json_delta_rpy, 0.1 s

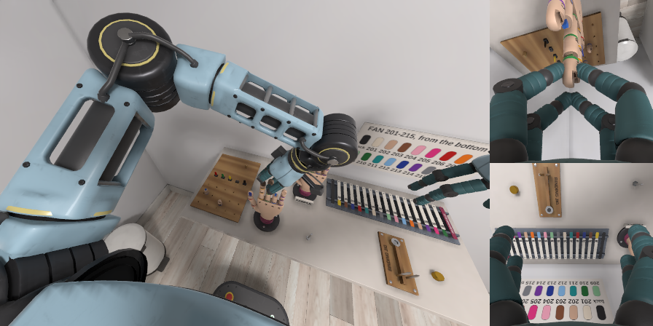R 419 -330 316, 0 0 -100, 0 100 0, 112, tips 19 -66 131, 19 66 131, -19 66 131, -19 -66 131. L 401 54 244, 14 46 -88, -95 31 1, 7, tips 19 11 129, 19 -13 130, -19 -4 130, -19 4 130. Base. Camera 127 24 617, 63 22 -75, 33 -94 0

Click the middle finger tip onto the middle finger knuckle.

{"left": {"position": {"x": -0.5, "y": -0.1, "z": 2.8}, "rotation": {"roll": 0.1, "pitch": -0.2, "yaw": 1.5}, "grip": 0.00}}
